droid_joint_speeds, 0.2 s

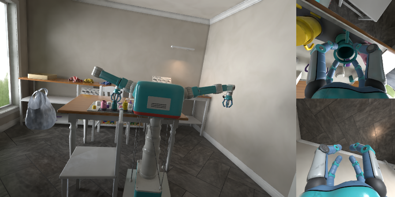R joints 67 98 -77 35 110 -93 -28, 306 -802 193, -1 1 -100, 95 -32 -1, 31, tips 0 -22 123, 22 0 123, 0 22 123, -22 0 123. L joints 66 109 -69 137 -84 81 -145, 280 434 126, -8 13 -99, -98 15 10, 53, tips 0 33 123, 33 0 122, 0 -33 122, -33 0 123. Torso joints 357. Base. Camera -1401 133 509, 98 -3 -19, -1 -99 12

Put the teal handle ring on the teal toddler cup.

[0.00, 0.00, 0.00, 0.00, 0.00, 0.00, 0.00, 0.75, 0.000, 0.000, 0.000, 0.000, 0.000, 0.000, 0.000, 0.000, 0.000, 0.000, 0.000, 0.000, -0.04, -0.01, -0.03, 0.00, -0.06, -0.05, 0.01, 0.70, 0.000, 0.000, 0.000, 0.000, 0.000, 0.000, 0.000, 0.000, 0.000, 0.000, 0.000, 0.000, 0.000, 0.000, 0.000, 0.00]
